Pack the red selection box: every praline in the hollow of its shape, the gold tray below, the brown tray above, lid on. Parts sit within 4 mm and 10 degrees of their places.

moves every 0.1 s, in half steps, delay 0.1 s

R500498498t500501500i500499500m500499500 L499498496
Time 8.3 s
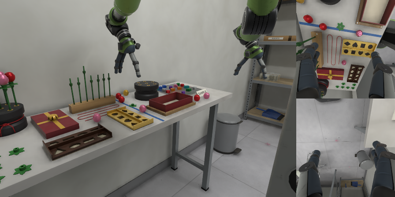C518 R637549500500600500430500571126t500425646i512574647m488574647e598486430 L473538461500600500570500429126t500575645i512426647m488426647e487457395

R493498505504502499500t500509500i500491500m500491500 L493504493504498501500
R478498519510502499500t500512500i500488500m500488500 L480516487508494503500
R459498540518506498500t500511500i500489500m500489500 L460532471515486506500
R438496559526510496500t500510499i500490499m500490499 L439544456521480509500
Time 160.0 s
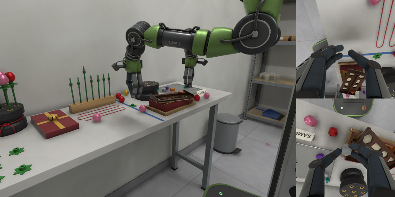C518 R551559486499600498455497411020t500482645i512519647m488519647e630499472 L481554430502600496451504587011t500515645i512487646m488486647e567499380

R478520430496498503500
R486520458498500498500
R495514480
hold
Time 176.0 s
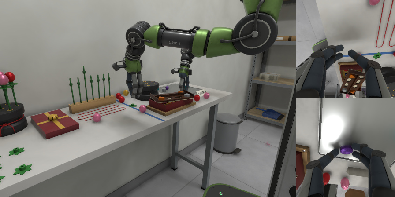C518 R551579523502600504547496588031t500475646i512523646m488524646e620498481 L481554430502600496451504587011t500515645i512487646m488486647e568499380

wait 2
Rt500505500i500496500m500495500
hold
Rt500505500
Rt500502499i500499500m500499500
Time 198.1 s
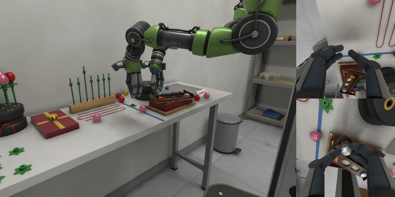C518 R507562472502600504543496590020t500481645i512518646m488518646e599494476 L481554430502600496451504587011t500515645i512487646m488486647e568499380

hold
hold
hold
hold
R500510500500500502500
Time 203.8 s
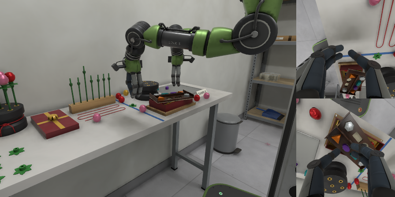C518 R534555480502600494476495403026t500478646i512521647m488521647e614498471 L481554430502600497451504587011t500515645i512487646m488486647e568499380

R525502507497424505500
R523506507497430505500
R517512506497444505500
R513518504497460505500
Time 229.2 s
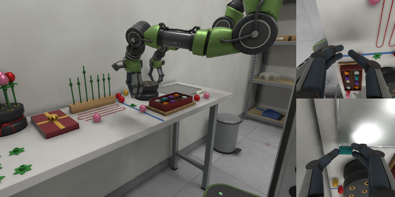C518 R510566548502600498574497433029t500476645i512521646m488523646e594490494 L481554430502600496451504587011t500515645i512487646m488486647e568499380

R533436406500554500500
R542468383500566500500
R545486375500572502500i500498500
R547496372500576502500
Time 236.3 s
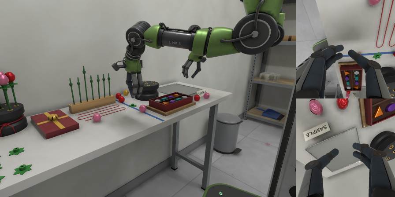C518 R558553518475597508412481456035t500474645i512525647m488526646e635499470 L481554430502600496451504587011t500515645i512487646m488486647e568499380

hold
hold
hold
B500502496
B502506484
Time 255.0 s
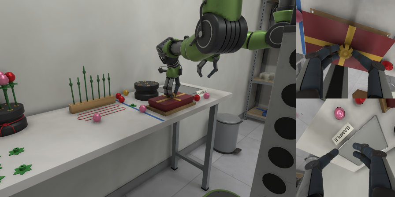C518 R582553521481597518402482493035t500474645i512525647m488526646e634499447 L527568471497600497562505578029t500524645i512477646m488479646e544499377

Lt500503500i500497500m500497500
Lt500504500i500497499m500496500
Lt500507500i500494500m500493500
Lt500508500i500496500
Lt500508500m500495500
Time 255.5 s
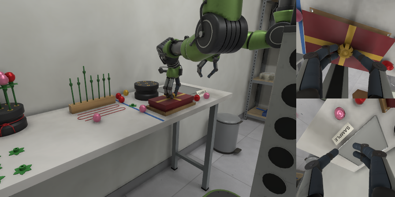C518 R582553521481596518402482493035t500474645i512525647m488526646e634499447 L527568470497600497562505578038t500528645i512471646m488473646e544499377

Lt500507501i500499500
hold
L502494498t500505501
L502480498t500504501
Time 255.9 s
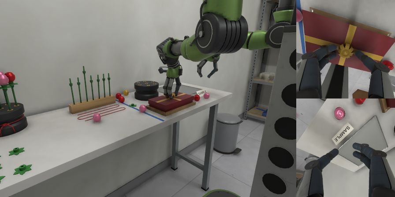C518 R582553521481596518402482493035t500474645i512525647m488526646e634499447 L527568470497600497562505578046t500533645i512470646m488469646e544499377

L503456494i500499500
L504432487t500498500
L505418477t500496500
L506416469
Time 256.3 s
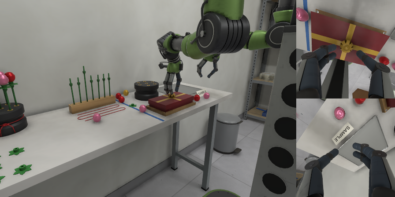C518 R582553521481597518402482493035t500474645i512525647m488526646e634499447 L527560469497600497562505578049t500535646i512469646m488469646e544499375

L506426469
L505444475
L504466485
hold
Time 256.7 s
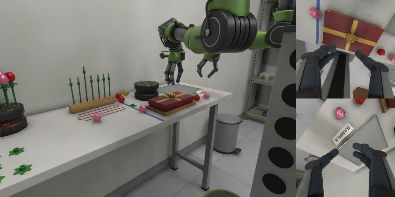C518 R582553521481596518402482493035t500474645i512525647m488526646e634499447 L528549465497600497562505578046t500532646i512469646m488469646e546498371

L502494498
L502498498
hold
hold
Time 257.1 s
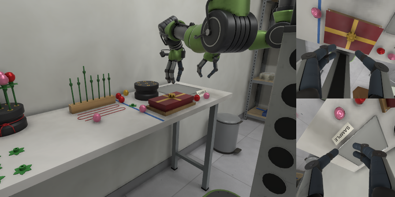C518 R582553521481597518402482493035t500474645i512525647m488526646e634499447 L528547464497600496562505578046t500532646i512469646m488469646e546498371

hold
hold
hold
hold
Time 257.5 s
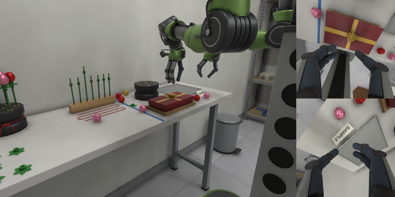C518 R582553521481597518402482493035t500474645i512525647m488526646e634499447 L528547464497600496562505578046t500532646i512469646m488469646e546498371

hold
hold
hold
hold
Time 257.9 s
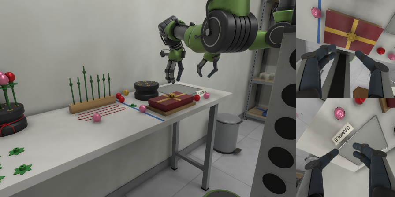C518 R582553521481597518402482493035t500474645i512525647m488526646e634499447 L528547464497600496562505578046t500532646i512469646m488469646e546498371

done
